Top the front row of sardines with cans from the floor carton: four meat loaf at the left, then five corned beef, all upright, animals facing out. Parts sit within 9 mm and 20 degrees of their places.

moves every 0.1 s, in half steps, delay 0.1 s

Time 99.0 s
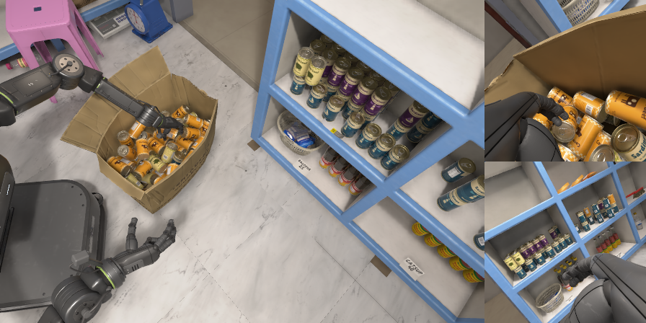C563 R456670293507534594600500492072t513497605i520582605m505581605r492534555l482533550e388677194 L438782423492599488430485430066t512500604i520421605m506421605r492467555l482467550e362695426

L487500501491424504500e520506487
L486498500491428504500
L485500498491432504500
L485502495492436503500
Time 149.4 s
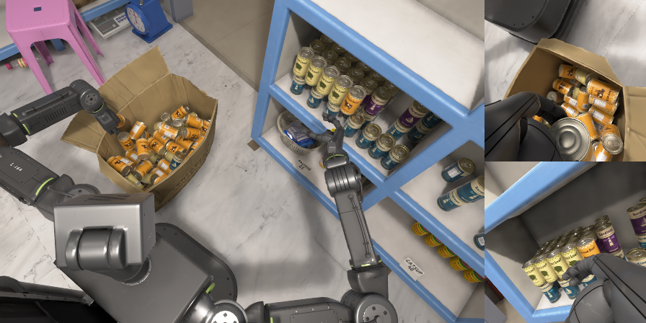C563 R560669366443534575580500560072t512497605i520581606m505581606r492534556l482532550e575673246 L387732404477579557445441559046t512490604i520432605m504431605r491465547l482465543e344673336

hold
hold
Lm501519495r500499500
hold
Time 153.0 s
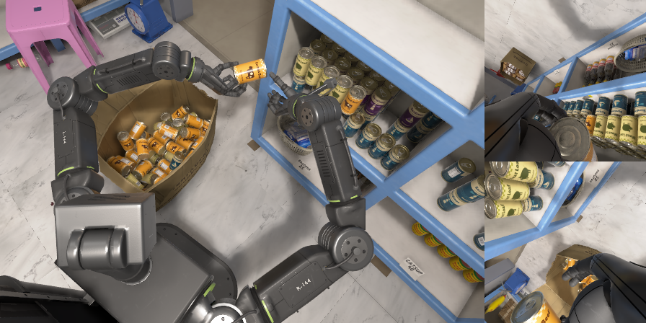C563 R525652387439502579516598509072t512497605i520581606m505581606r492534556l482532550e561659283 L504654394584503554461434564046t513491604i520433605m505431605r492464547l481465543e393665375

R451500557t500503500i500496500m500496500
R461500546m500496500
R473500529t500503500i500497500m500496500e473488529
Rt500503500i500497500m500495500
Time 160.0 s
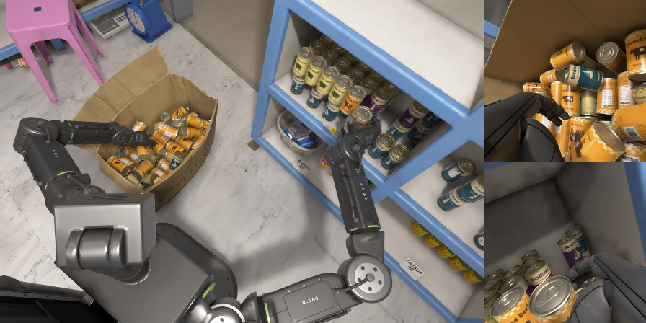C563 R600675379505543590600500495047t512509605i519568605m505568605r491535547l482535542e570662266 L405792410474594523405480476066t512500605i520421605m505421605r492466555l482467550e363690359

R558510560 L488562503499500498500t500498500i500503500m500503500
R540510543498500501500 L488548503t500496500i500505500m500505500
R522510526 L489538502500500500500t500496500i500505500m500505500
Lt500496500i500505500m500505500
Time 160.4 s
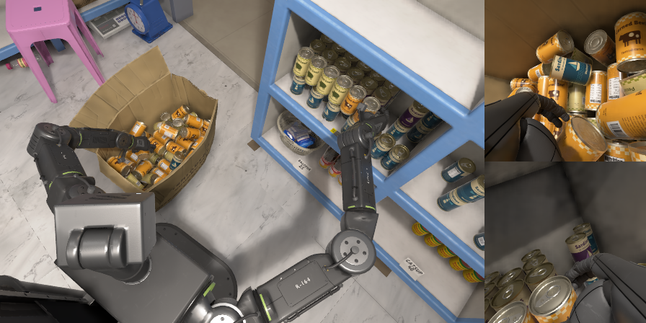C563 R608677388504545589600501495047t512509605i519568605m505568605r491535547l482535542e566663277 L403802411475594522405481476059t513497605i520426605m505426605r492466555l482467550e367698359

Rt501527495i499485498m500487497r500501500 L497510499t500496500i500505500m500505500
Rt500509499i500495499m500495499 Lt500496500i500505500m500505500
Rt500499500i500501500m500501500r500499500 Lt500496500i500501500m500505500
Rt500499500r500499500 Lt500499500i500499500m500502500
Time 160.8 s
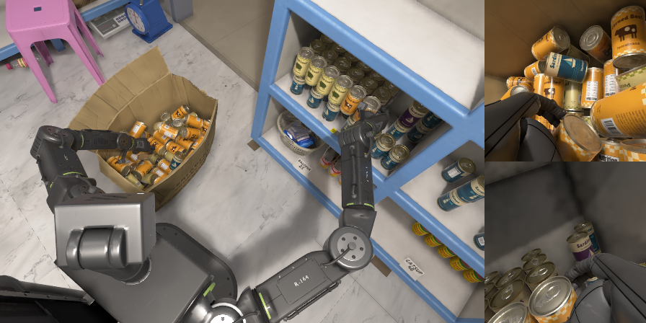C563 R608678389504545589600501495049t512507605i520568605m505569605r491536547l482535542e565663278 L403804411475594523405480476051t513494605i520430605m505430605r492466555l482467550e367699358

Rt501499500i500502500m500502500 Lt501488499i499507500m500505499r500500499
Rt501499500i500502500m500502500 Lt502475496i499514499m500512497r500500497l501500498
Rt501495500i500506500m500505500r500500501l500499501 Lt503465492i499518497m499517495
Rt500494500i500507500m500507500r500499503l500499503
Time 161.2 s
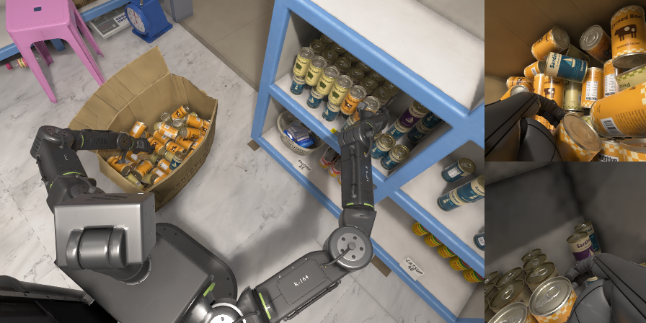C563 R608678389504544589600501495055t513504605i520572605m505572605r491535547l482535542e565663278 L402804411475594523405480476047t513491604i520431605m505431605r492466553l482467548e367699358

Rt500497500i500504500m500504500r500501504l501498504 Lt502465490i498520496m499519495r500500498l500500498
Rm501502500r500499505l501499504 Lr500500498
Rt500501500 Lr500500498l500500498
Rt500501500r500500502
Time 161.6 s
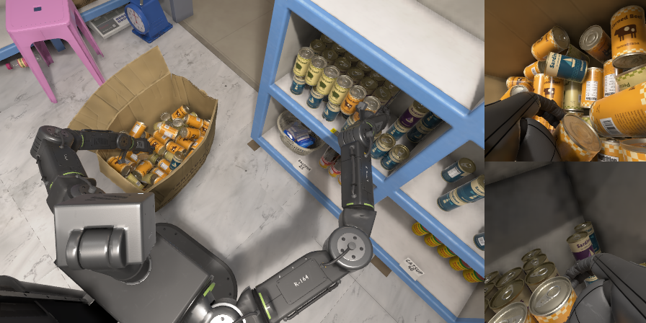C563 R608678389504545589600501495062t513501605i520576605m505576605r492534553l482533547e565663278 L403804411475594523405480476047t512491604i520432605m505432605r492466550l482467546e367699358

Rt500501500r500500502l500500501 Lt503465491r500500498l501499498
Rl500500501
Rr500500502l500500501
R501496497l500500501 Lr500499498l500499499
R500496496l500500501 L500494500
R499494484 L504478500
R496494467 L509458499
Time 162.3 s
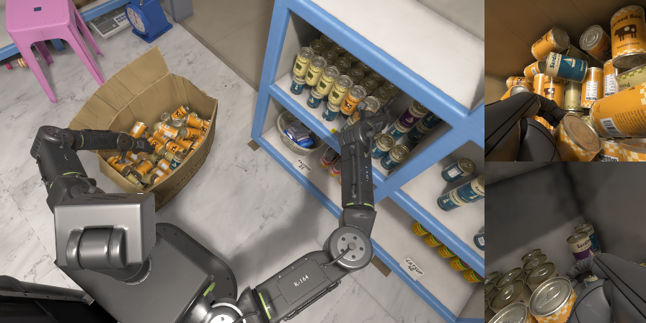C563 R608677389504545589600501495062t513502605i520576605m506576605r492534555l482533549e566663277 L403803411475594523405480476047t513491604i520432605m505432605r492465548l482465544e367698359

R483494444l501500501 L512430497m500518495r499499499l500500499
R467494426t500497500i500503500m500503500e532490420 L514404496
R439492413502492499500t500495500i500505500m500505500 L511360495
R420492404503482501500m500505500 L508324497503500498500
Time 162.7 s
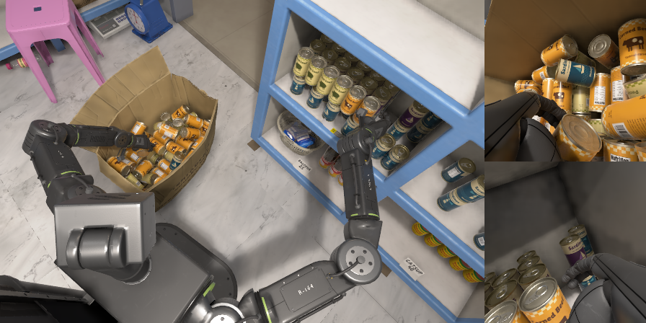C563 R605676380505544590600501494065t513500605i520578605m506578605r492534555l482533550e571662265 L404792411475594523405480476047t513491604i520432605m505432605r491464547l482465543e362688358

R411486402506462501500 L503308498506498498500
R416482406507444503500e520508368 L501312497506498498500
R430480417509428503500e510502375 L501316497506498498500e446446435
R444478427510422505500e500492393 L501318497506498498500e456462438
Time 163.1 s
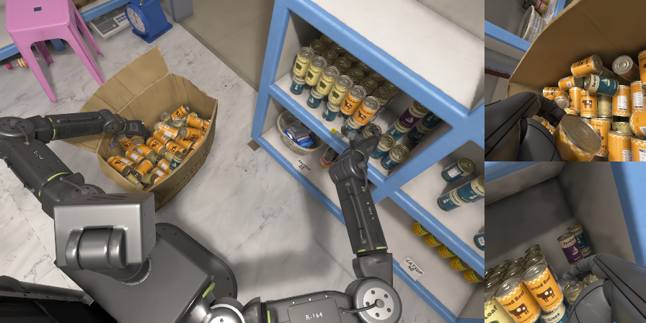C563 R590674364485542590599501516072t513497605i520581605m506582605r492534555l482533550e575663243 L405761410475593525405482475047t513491604i520432605m505432605r491464547l482465543e351675347

R460474433512424504500e496494417 L501332497506498498500
R471470440514434503500e497510440 L499354498505498497500
R485474458511456502500 L500402500
L500448500502500499500
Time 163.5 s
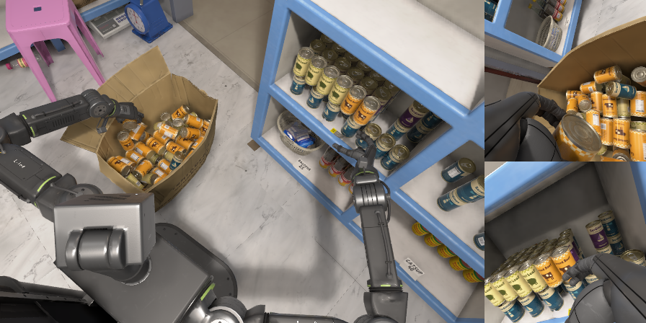C563 R582671353449536578584501555072t513497605i520581605m506582605r492534555l482533550e574664231 L405734410476593528405484473047t513491604i520432605m505432605r491464547l482465543e345671339

Lt502464491i499519497r500499500
hold
hold
hold
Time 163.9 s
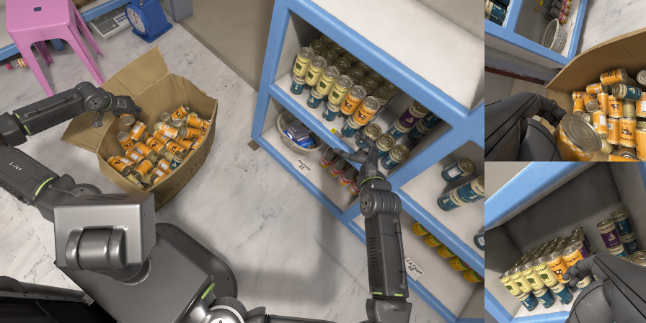C563 R581669351444535575580500560072t513497605i520581605m506582605r492534555l482533550e574665231 L405730410476593529405484473047t512491604i520432605m505432605r491464547l482465543e345671339

R486510497491500508500 L531488478500512500500
R474524493481502519500 L562478456499522498500
R463534490471502526500 L589470436499532498500
R456536488467502530500 L598466427499536498500
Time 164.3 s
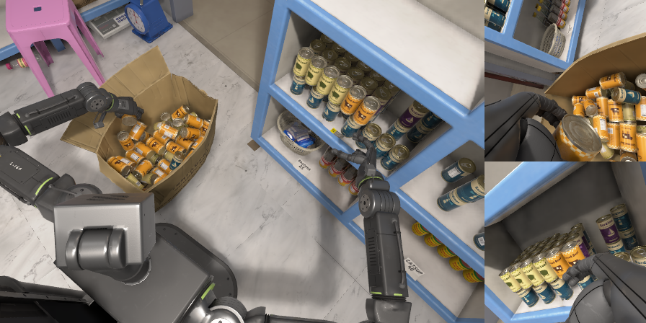C563 R579672351442536573580509559072t513497605i520581605m506582605r492534555l482533550e574664231 L411728406479593530403484480047t512491605i520432605m505432605r491464547l482465543e346671340

R451538486464502533500 L606464420499538498500
R447540484461502535500 L613460413498542497500
R442540480459504536500 L620456406498544497500
R437542479455504538500 L626454400498548497500
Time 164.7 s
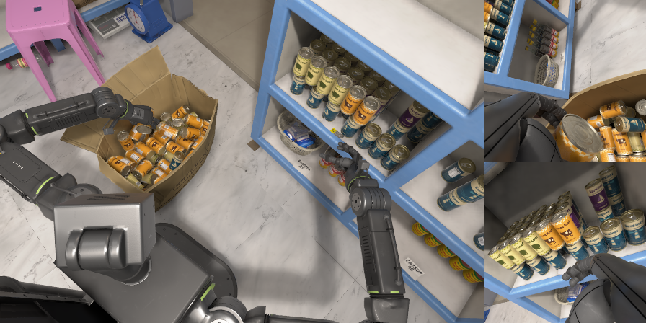C563 R570679348436539566577537553072t513497605i520581605m506582605r492534555l482533550e574662232 L429722393487593533401485502047t512491605i520432605m505432605r491464547l482465543e349672345

R429542474453502542500e498480515 L632452394497550495500
R426540474452502543500e499482520 L636450389497552495500
R424536470450502544500e499484520 L636450386497554495500e596514590
R423534469450502544500 L635450385498554497500e615506597
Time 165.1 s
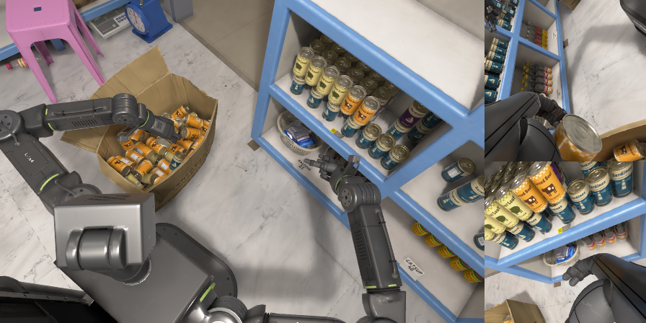C563 R558686344428538558565567537072t513497605i520581605m506582605r492534555l482533550e574660234 L452715375498594534406487531047t512492605i520432605m505432605r491464547l482465543e361675359

R422530467450502544500 L629450386498554497500
R422524467453502542500 L624450390498552497500
R426520469454502539500 L616452395497550495500
R429516472457502537500 L607456400497546495500
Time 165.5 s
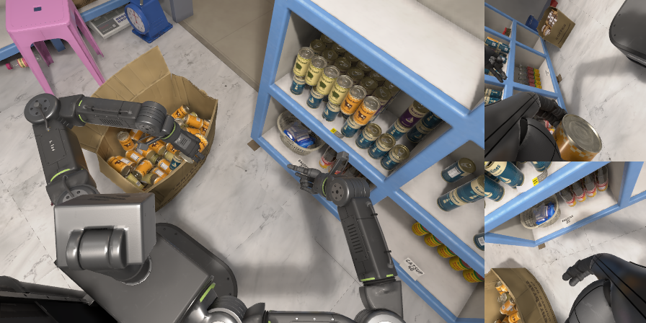C563 R545691338420534549545588513072t513497605i520581605m506582605r492534555l482533550e574658238 L474707357510594532419489558047t512492605i520432605m505432605r491464547l482465543e384675373

R433512474461502535500e500498519 L598458409497542495500e636484538
R437508476464500533500e499496524 L593460415498540497500t504464490e630482526
R443504477466500532500 L584464420498538497500e621480515
R449502480469500529500 L575468428500534496500
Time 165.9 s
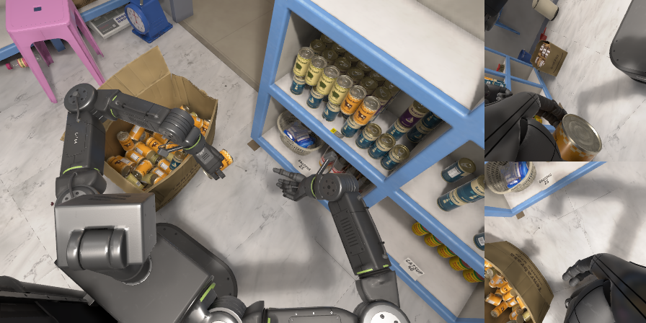C563 R533693334414528543527596491072t513497605i520581605m506582605r492534555l482533550e574658242 L491700341518595527436491576047t512492604i520432605m505432605r491464547l482465543e407672378

R464500485480500520500 L551476450500522496500
L526486474
L508494490499504498500
hold
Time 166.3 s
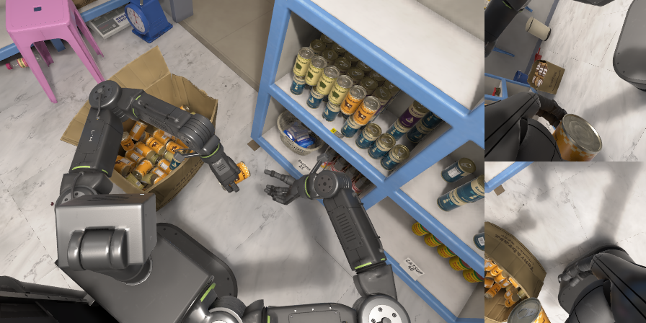C563 R528693331411523540516597480072t513497605i520581605m506582605r492534555l482533550e574658243 L499697333523594524446492584047t513491604i520432605m505432605r491464547l482465543e417671379

R498498501500500500500
hold
hold
R472508511501500502500
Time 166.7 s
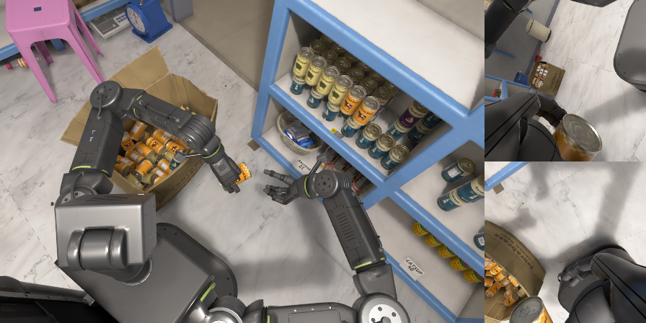C563 R528693332411523540516597480072t513497605i520581605m506582605r492534555l482533550e574658244 L500697333523594523446492584047t513491604i520432605m505432605r491464547l482465543e417671379

R446516523500498504500
R428520532
R425518531502500503500t500502500i500497500m500497500
R432514527t500505500i500495500m500495500e491490549
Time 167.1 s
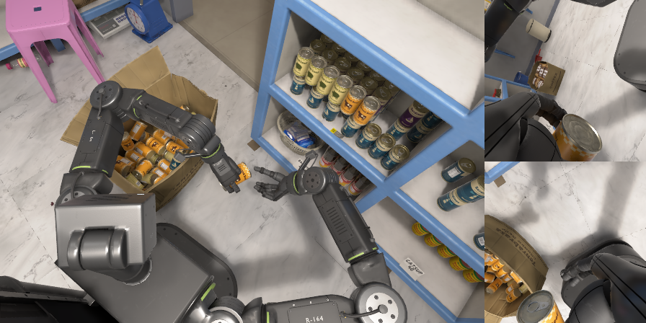C563 R518696336410521539514597480071t513497605i520580605m506581605r492534555l482533550e573658250 L500697333523594523446492584047t513491604i520432605m505432605r491464547l482465543e417671379

R443510522501500502500i500495500m500495500
R464506514t500504500i500495500m500495500
Rt500504500i500495500m500495500
R494500502t500504500i500495500m500495500
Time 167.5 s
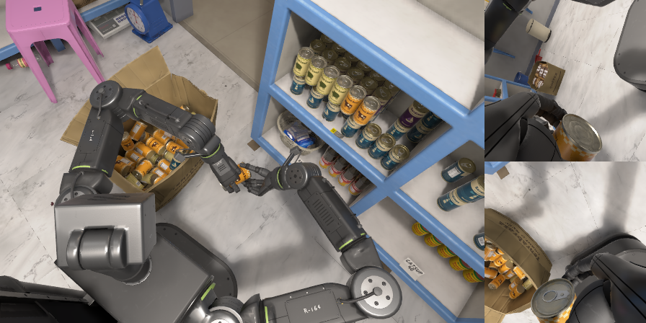C563 R511698339410520539513597480058t513503605i519574605m506574605r492534555l482533550e572657256 L500697333523594523446492584047t513491604i520432605m505432605r491464547l482465543e417671379

Rt500504500i500495500m500495500
Rt500504500i500495500m500495500
Rt500504500i500495500m500495500
Rt500501500i500499500m500499500
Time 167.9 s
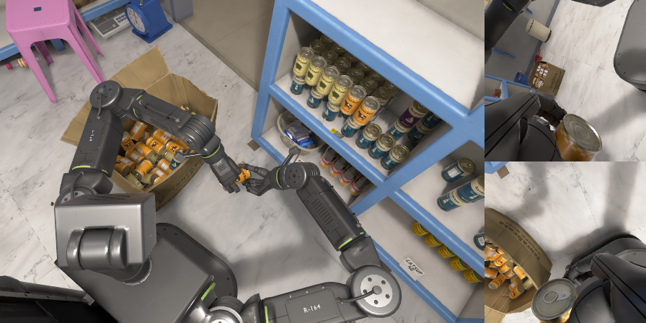C563 R510698339410520539513597480050t513506605i520569605m506569605r492534555l482533550e572657256 L500697333523594523446492584047t513492604i520432605m505432605r491464547l482465543e417671379

Rt501514499i500494500m500494499r500500499l500500499
Rt502527495i499488498m499488497r500500497l500500498
Rt503535491i499483497m499483495 Lt502472495i498514498m500513497
Rt502533492i499482497l500500498 Lt501490499i499505499m500505499
Rt502535491i499479496m500481495r500500498l501500498 Lt500501500i500499500m500499500
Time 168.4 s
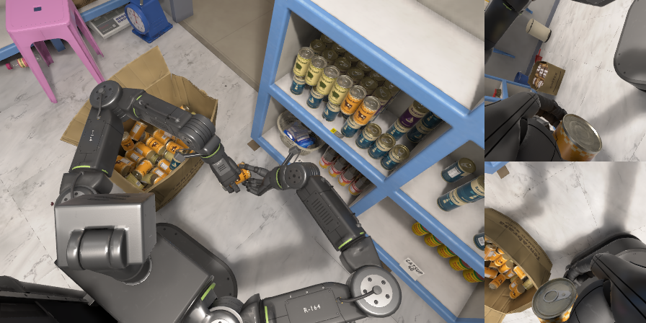C563 R510698339410520539513597480047t513509604i520569605m505569605r492534553l482533548e572657256 L500697333523594523446492584048t513492605i520432605m506432605r491464547l482465543e417671379

Rr500500498 Lt500501500
Ri498480496r500500498l500500498 Lt500501500i500498500m500498500
Lt500501500i500498500m500498500
Rt504535490r500500498l500500498 Lt500505499i500495500m500495500r500501501l500500501
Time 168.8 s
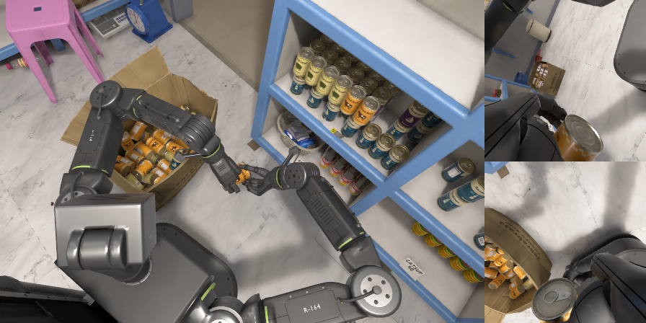C563 R510698339410520539513597480047t512509605i520568605m506569605r492534551l482533546e572657256 L500697333523594523446492584053t513495604i520429605m506429605r491464547l482465543e417671379

Lt500509499i500490500m500490500l501502502
Lt500507500i500492500r500502505l500501504
Rr500501498l500501499 Lt500503501m500496500r500501503l500501503
Lr500501505
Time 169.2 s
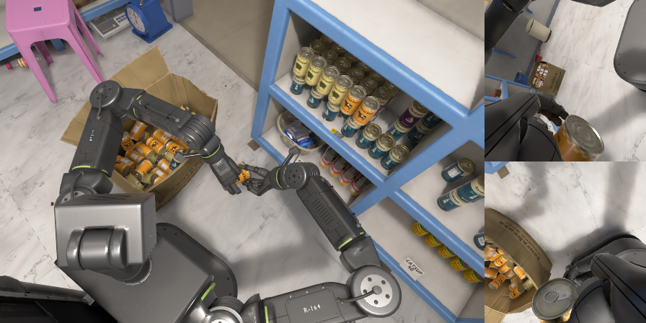C563 R510698339410520539513597480047t512509604i520568605m506569605r492534549l482534544e572657256 L500697333523594523446492584070t513503604i520420605m506420605r491466551l482467546e417671379

Lt500499500l500500503
Lt500499500r500500504
Lt500499500r500500502
Ll501500501
Lr500500501
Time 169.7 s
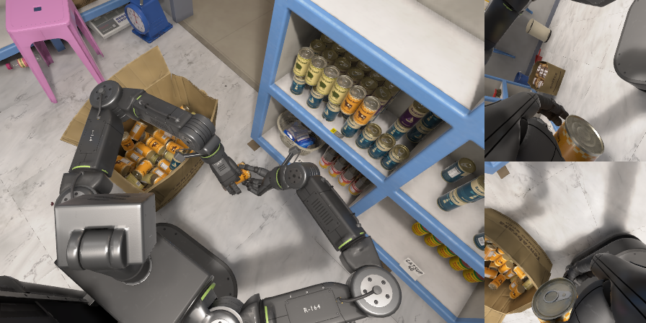C563 R510698339410520539513597480047t512509604i520568605m506569605r492535548l482534544e572657256 L500697333523594523446492584068t513501605i520420605m506421605r492466555l482467549e417671379

L496492498
L488456489l500500501
R504498500501500497500 L475420483500496500500e490444495
R531498508506504484500 L458402494498482501500e461422492
R563498517514508470500 L442410513494466502500
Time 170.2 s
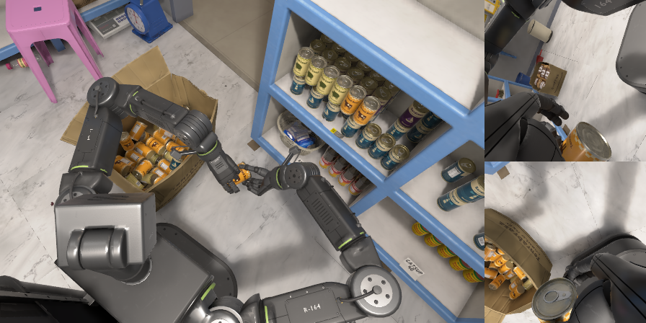C563 R512698340411522540516597481047t512509604i520568605m506569605r492535548l482534544e572656256 L496686332522594524444492582068t513501605i520420605m506421605r492466556l482467550e415663378

R590496525518510458500 L438452540491452504500
R608492531521512448500 L440496558489446505500
R624486534523514440500 L442530573489440505500
R637478536526514436500 L440544581489436505500
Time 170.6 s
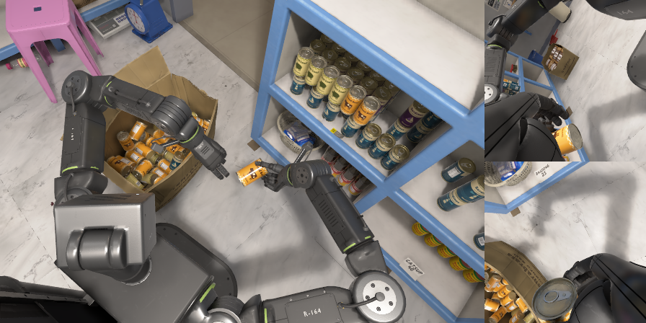C563 R529698345422540549541591491047t512509604i520568605m506569605r492535548l482534543e572652252 L486682340513596524422495563068t513501605i520420605m506421605r492466556l482467550e400661376

R650470537528516429500e491464482 L435548587489432505500
R660460538529518427500e490464485 L428552591487430506500
R664450537531518423500t505535490r500501499l500501499e490468488 L419556597487426506500
R665442535531518423500e492476491 L413560601487422506500
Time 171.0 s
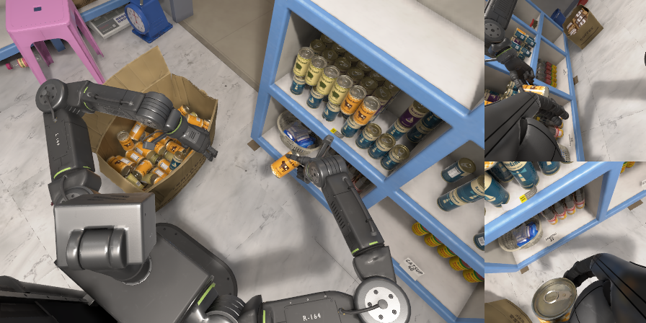C563 R556693352448558563574568499047t513509604i520568605m506569605r492535547l482535543e570647249 L474691356502598519404497527068t513501605i520420605m506421605r492466556l482467550e381666372

R656436533530518424500e492480495 L409562606487418506500
R647432529529518427500e494486502 L403564608485416507500
R634432523528516432500 L398564608485414507500
R622432519527514438500e503510505 L394566606485414507500
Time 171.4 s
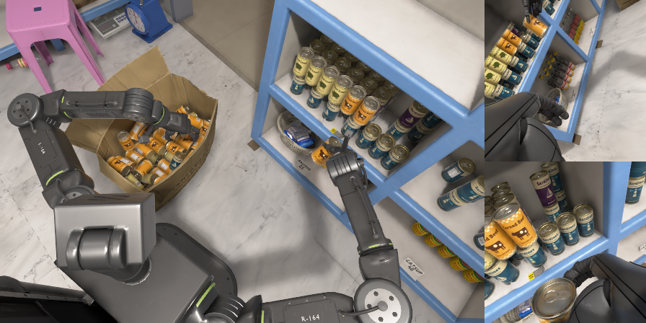C563 R583683358480562576595531500047t514509605i520568605m505568605r492536547l482535543e569644249 L458702374492599508402493479068t513501605i520420605m506421605r492466556l482467550e365671362

R610434515524514444500e506516506 L392566602487414509500
R596440512523512450500 L392564598487416509500
R564456507515510464500 L395562591488420508500
L399560586488424508500
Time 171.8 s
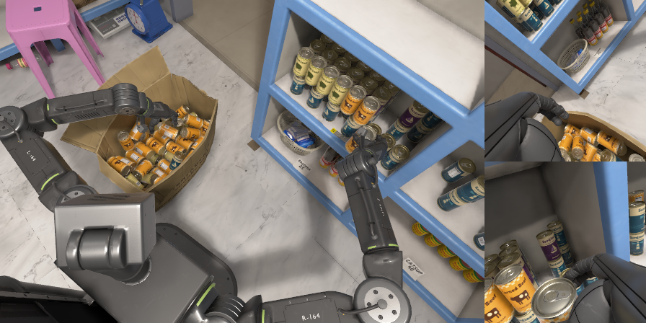C563 R600673360502554584600503496047t514509605i520568605m505568605r492536547l482535543e570647249 L439713390487599493424486436068t513501605i520420605m506421605r492466556l482467550e356673354

L403556579490428506500
L406554572490432506500
Rt502535490r499501500 L413550565490436506500
L419546559492440505500
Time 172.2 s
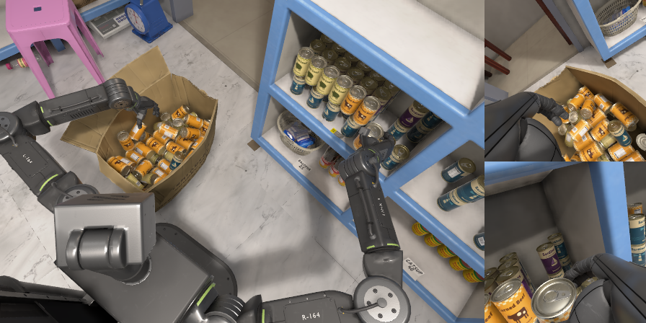C563 R602672360505553584600500494047t514509605i520568605m505568605r492536547l482535543e570647250 L424723402489598481457478413068t513501605i520420605m506421605r492466556l482467550e353674351

L423544554492444505500
L429540548492448505500
L452526533495464503500
L476512518
